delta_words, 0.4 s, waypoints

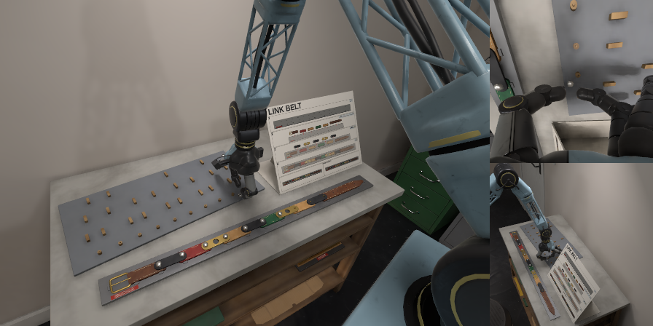R 21 595 664, -2 100 4, -46 -4 89, 17, tips 0 -21 158, 30 124 157, 0 19 160, -30 124 157. Camera 633, 3 59 81, 100 -6 0

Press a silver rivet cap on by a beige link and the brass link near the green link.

R left 1 down 3 away 1 tipaway 0t500500500i500500500m500499500r500500500
